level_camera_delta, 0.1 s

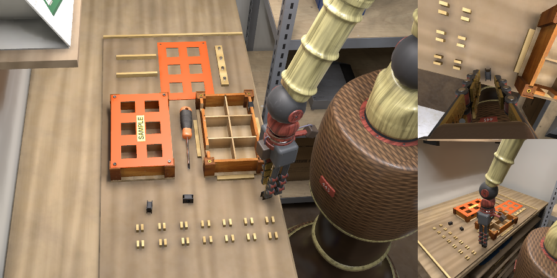R 210 1139 853, 1 100 0, -40 1 92, 27. Base. Camera 1208, 4 75 66, 100 -5 0

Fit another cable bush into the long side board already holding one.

R499500499500500500500 B500500500
